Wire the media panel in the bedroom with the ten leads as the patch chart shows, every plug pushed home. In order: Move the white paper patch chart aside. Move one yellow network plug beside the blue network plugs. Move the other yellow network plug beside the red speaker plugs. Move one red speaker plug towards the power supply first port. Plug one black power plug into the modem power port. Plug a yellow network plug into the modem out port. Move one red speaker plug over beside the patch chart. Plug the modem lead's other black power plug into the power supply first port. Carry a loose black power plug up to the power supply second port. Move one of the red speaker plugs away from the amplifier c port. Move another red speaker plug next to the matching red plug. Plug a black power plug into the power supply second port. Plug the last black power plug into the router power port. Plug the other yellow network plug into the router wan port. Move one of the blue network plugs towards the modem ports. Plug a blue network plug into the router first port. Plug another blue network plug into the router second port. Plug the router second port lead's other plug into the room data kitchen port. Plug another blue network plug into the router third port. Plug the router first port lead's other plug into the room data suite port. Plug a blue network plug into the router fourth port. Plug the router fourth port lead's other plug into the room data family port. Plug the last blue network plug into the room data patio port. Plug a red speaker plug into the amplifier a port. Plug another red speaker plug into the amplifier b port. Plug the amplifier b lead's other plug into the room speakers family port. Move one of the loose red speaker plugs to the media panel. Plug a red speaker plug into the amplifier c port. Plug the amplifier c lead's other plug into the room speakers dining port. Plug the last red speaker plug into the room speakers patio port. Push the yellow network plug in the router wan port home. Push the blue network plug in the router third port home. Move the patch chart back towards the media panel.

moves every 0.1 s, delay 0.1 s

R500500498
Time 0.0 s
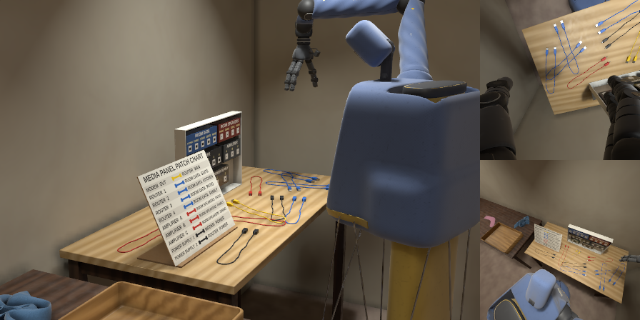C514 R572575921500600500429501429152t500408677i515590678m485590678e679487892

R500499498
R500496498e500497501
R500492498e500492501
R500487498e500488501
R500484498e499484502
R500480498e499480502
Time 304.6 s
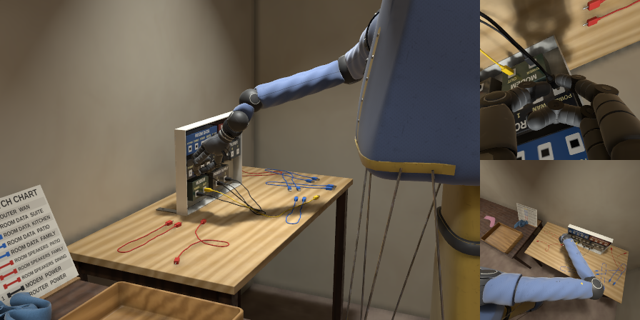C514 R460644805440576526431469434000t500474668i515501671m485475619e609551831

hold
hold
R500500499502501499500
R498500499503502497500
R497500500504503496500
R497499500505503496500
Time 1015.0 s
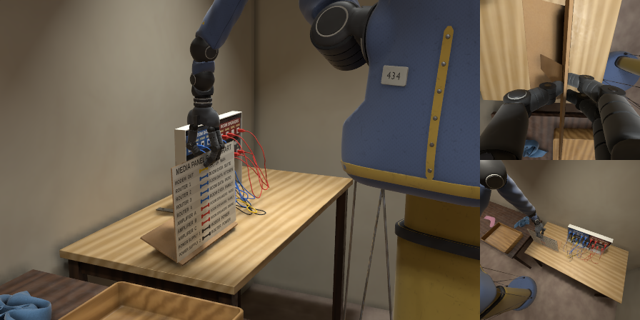C514 R472616725500600500589500455000t500496674i515516677m485517677e528435724

R496505501t500513494i500481491
R491504503
R486503506
R483503508
R481504509
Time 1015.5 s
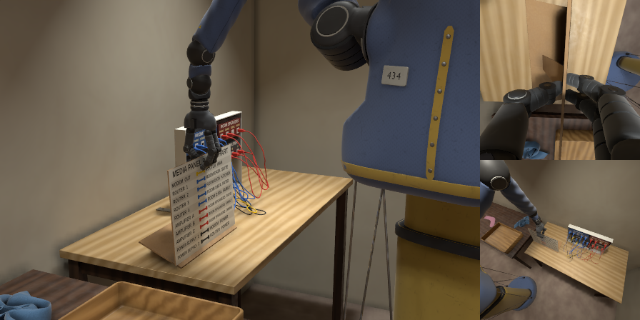C514 R467618728500600500589500455000t500496675i515516677m485517677e524438725

R481505508e487514504
R481507508
R482508508
R482509508
R483509508t500516492
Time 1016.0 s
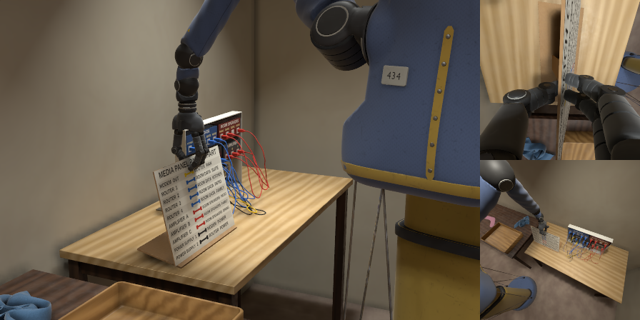C514 R458620732500600500589500455000t500494675i515516677m485516677e519442726

R486509506
R490508505
R493506503t500517491i500483493m500484493
R496505502
hold
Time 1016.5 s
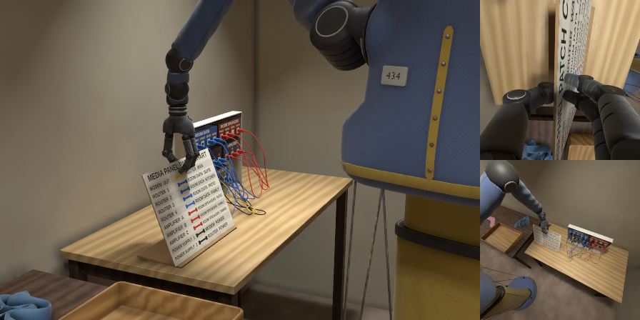C514 R450624736500600500589499455000t500493676i515515676m485516676e513447726

R500502500
hold
Rt500519490i500484493m500485494
R501499499
hold
R501500499
hold
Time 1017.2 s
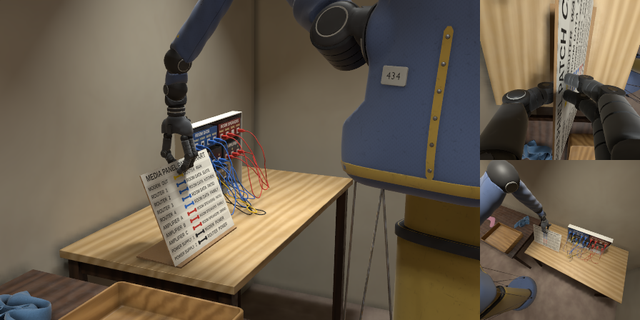C514 R450624736500600500589500455000t500493676i515515676m485516676e513447726

R501499499
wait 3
Ri500485494m500486494
R500501499500500500500t500509496i500493498m500493498
Rt500499500i500500501m500500501
Rt500498500i500501500m500502500
Rt500498500i500503500m500503500
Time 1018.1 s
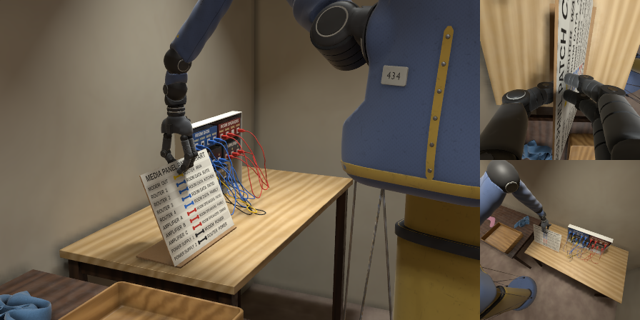C514 R449624736501600500589499455001t500492677i515515677m485516677e513447726

Rt500498499i500504499m500504499
Rt500487499i500510500m500510500
Rt500474499i500518501m500518501
Rt500473499i500514502m500514502
Rt500479498i500507501m500507501
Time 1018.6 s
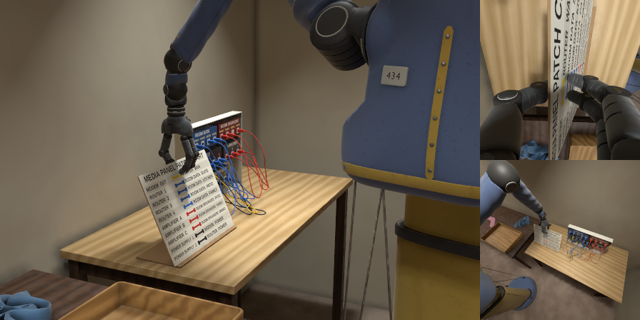C514 R450624736500600500589500455035t500472676i515529677m485530677e513447726

Rt500496500i500500501m500499500
R501500499t500505501i500499500m500498500
Rt500508501
Rt500505501
hold
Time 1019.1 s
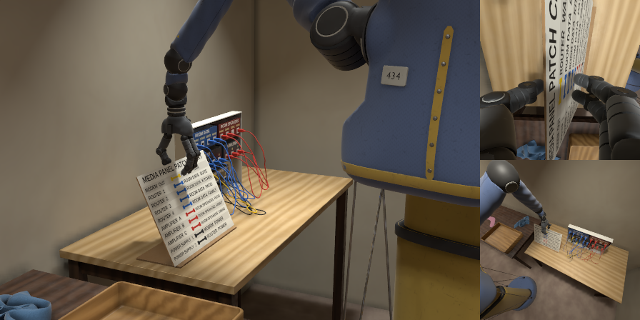C514 R450624736500600500589500455044t500466676i515532678m485532678e513447726

Rt500499500i500502500m500502500
R500499499t500490500i500510500m500510500
R499497499t500482500i500518500m500518500
R498493500t500476500i500524500m500524500
R497489500
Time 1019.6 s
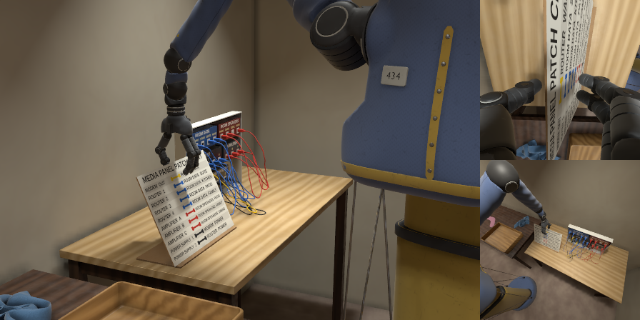C514 R449623736500600500589500455067t500454677i515544678m485544678e513447726

R497485500
R498482500
R500477500
R500473499
R505469494
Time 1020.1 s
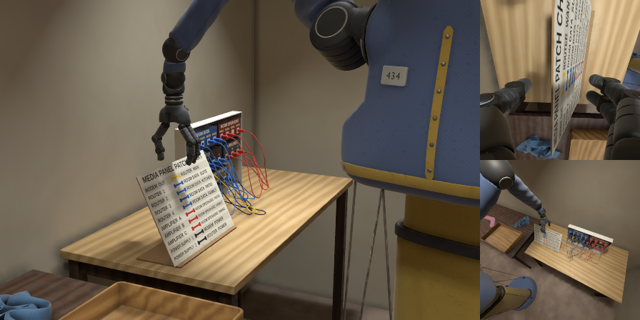C514 R448613737500600500589500455095t500440677i515558678m485558678e516441724

R511467488
R518471480
R523478473
R526484470e520486496
R527486469
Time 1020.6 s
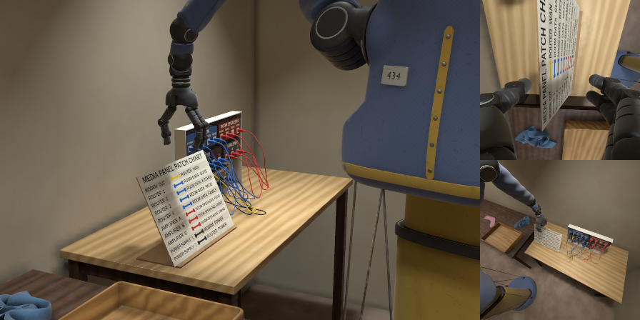C514 R456599728500600500589500455095t500440676i515558678m485558678e526428719

R527486468
R527486469
R525487472
R520489476
R514493482
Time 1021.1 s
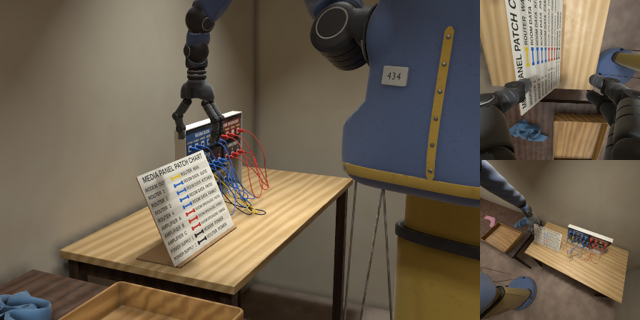C514 R469591713500600500589500454095t500440676i515558678m485558678e538420715

R510496488
R506498493
hold
hold
hold
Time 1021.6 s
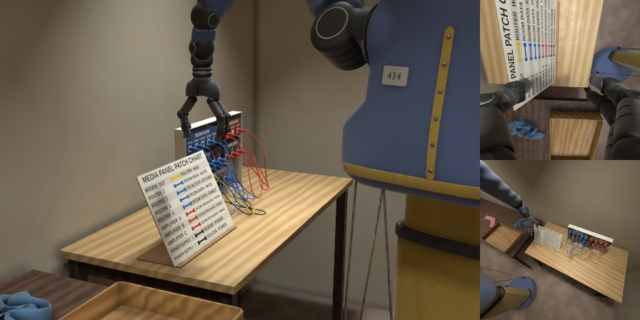C514 R473590709500600500589500455095t500440676i515558678m485558678e541417713

hold
hold
hold
hold
hold
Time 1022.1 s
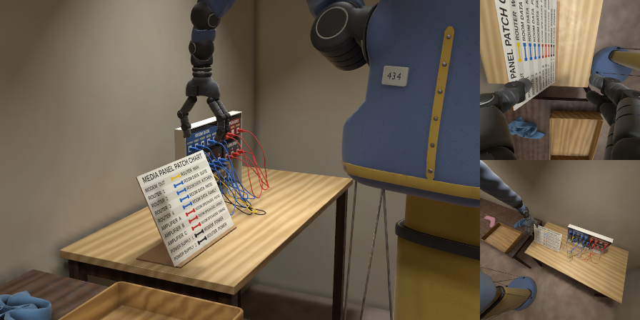C514 R473590709500600500589500455095t500440676i515558678m485558678e541417713

hold
hold
hold
hold
hold
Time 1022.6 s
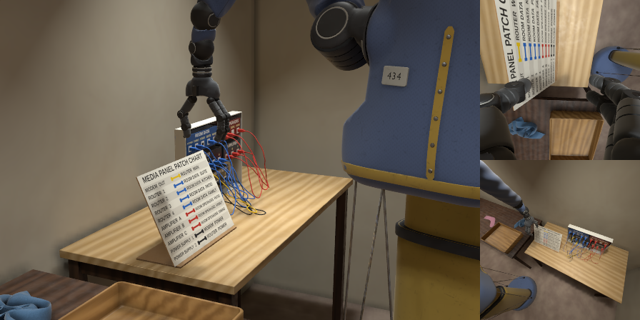C514 R473590709500600500589500455095t500440676i515558678m485558678e541417713

done
